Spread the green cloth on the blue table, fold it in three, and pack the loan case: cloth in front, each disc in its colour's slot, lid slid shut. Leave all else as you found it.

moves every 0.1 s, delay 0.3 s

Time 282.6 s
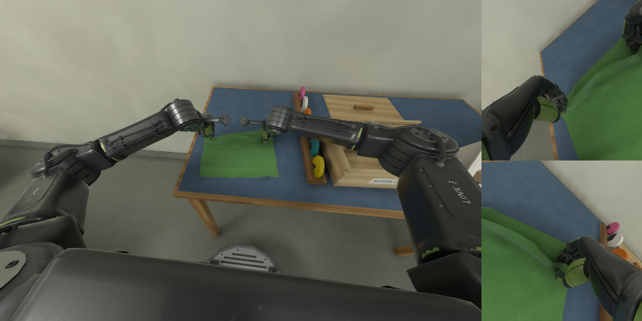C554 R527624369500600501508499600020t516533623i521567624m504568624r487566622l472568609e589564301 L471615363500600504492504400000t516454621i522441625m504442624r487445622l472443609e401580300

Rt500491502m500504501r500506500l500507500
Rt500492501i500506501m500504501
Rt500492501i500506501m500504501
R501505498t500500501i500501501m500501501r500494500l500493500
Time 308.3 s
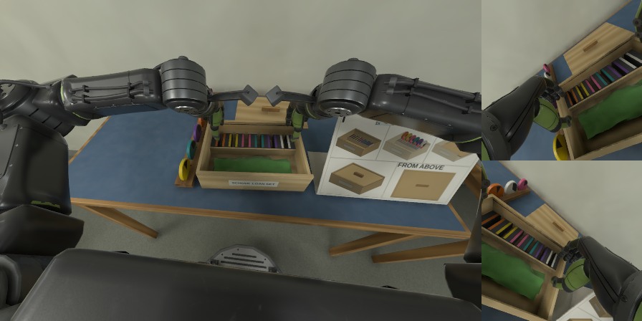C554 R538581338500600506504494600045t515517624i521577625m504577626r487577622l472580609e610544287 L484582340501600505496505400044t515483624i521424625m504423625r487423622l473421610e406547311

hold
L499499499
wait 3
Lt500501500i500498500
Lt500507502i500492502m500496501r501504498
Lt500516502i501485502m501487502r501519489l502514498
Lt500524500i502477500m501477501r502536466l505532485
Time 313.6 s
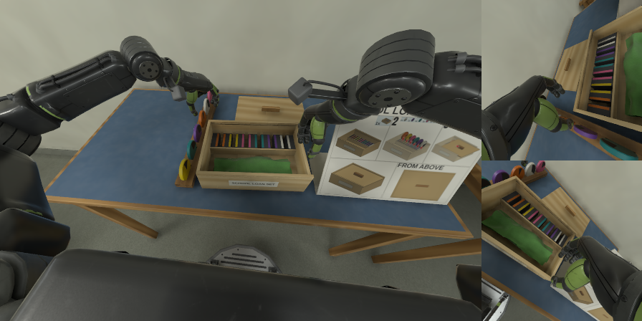C554 R544575315501598480497520598043t515518624i521576626m504576626r487576622l472578609e616541280 L468584371496597524415509449054t515487625i524418625m506418625r490460566l478461560e392551300

R526496490500498500500t500500501i500498500m500498500r500497500l500497500 L488511521504521504500t500492500i500505500m500506500
R526496490499497500500t500504500i500498500m500499500 L488511521504520504500i500505500m500505500
R526496490499497500500t500500501m500498500 L489511521504520503500t500495500m500505500e517503513
R525497490500498500500t500505499i500498500r500499500 L489510521504520503500t500495500i500505500m500505500e520502514
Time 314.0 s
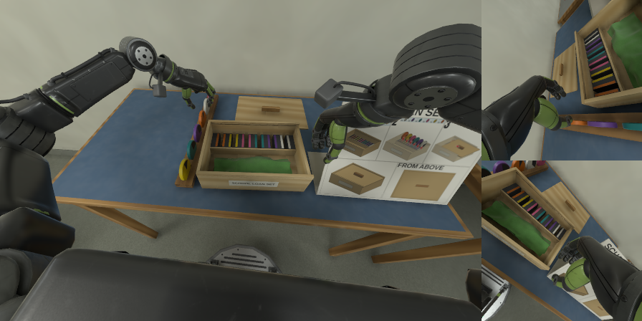C554 R554574311502598479494521598036t515522624i521573625m504573625r487573622l472575609e623542271 L462589381499596529403506477039t515479625i524425625m506425625r490460566l478461560e395555303

R523497490500499500500t500499500i500499500 L489509520504518504500t500499499i500501500m500502500
R518497492500499500500 L491507514503514503500t500494498i500504499m500503499r500500499
R511497495500499500500 L494503509502509502500t500499500i500501500m500501500r500500499
R505499497 L497502504502504501500t500493499i500503500m500503499l501500499
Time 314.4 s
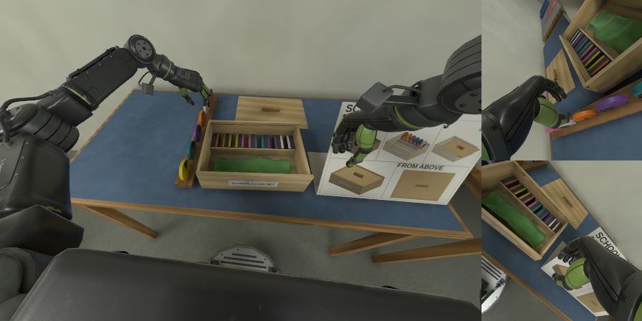C554 R564573307502598479491521597031t515525624i521571625m504572625r487572622l472574609e629544258 L458593389502594533400502502030t515475625i524431625m506430625r490460566l478461560e404556309

Lt501488497i499505499m500506498r500500497l501500497
Lt500502500i500501500m500501500r500500501l501500500
Ll500500501
Lr500500502
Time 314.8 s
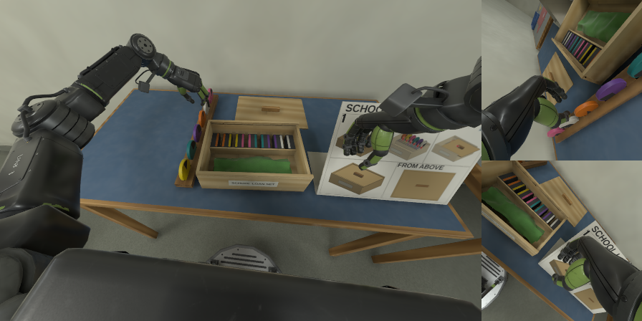C554 R567572306502598479490521597034t515523624i521571625m504571625r487572622l472574609e630544255 L457594392504594534401500511019t515468623i524434625m506434624r490460565l479461558e407557311

Lt500503501
L499503499t500498500i500501500m500501500
L498512499t501493498i500503499m500503499r500499498l500499499
L497523498499499500500t500497500i500501500m500501500r500499500l501500500
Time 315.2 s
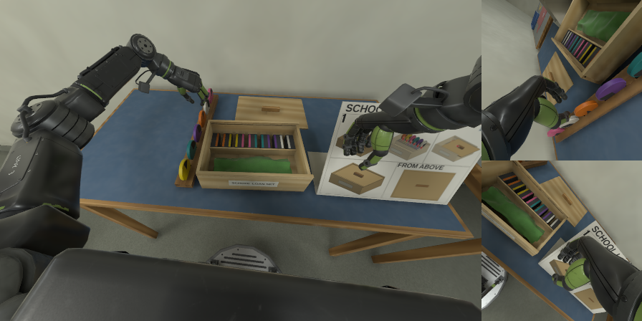C554 R567572306502598479490521597034t515523624i521571625m504571625r487572622l472574609e630544255 L457594392504594535401500511025t515474624i524433625m506433625r490460566l479461559e407557311

L497531498t500492498i499503499m500503499r500500499l500500499
L498530499500499500500t501488497i499506499m500505498r500500497l500500497
L500520499t500501500i500501500m500501500r500500501l500500501
L500510499t500497500i500502500m500502500r500500499l501500500
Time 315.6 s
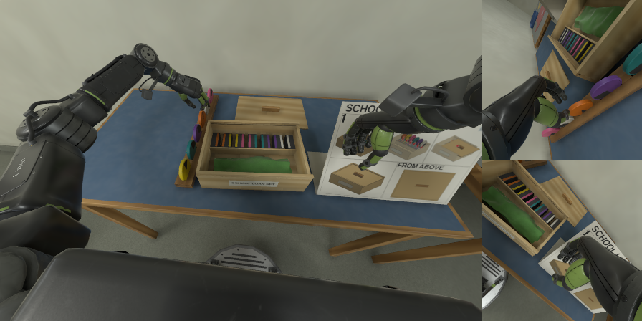C554 R567572306502598479490521597034t515523624i521571625m504571625r487572622l472574609e630544255 L456606392503594534400500510015t515466623i523436625m506436624r490460565l479461559e407561311

Lt500497500i500502500m500502500r500500497l500499498
Lt501493498i500504499m500504499r500500497l501500497
L500499499t501493498i500505499m500504499r500500497l501500498
Lt501492498m500504499r500500497l500499498
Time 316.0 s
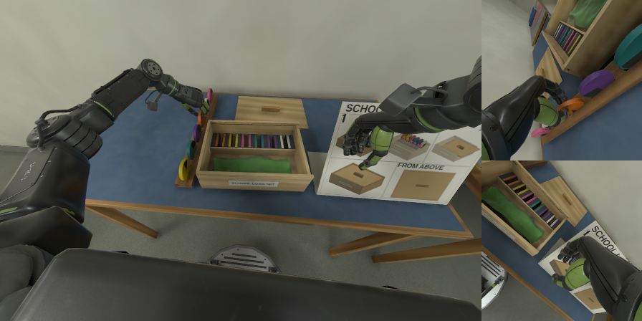C554 R567572306502598479490521597034t515523624i521571625m504571625r487572622l472574609e630544255 L456610392503594534400500510009t516463623i523439625m506438624r490460562l479460557e407564310

Lt501491497i499506498m500506498l500500498
Lt501489496i499507498r500499497l500500498
Lt501488496i499508498m499507498l500499498
Lt501487495l500499498
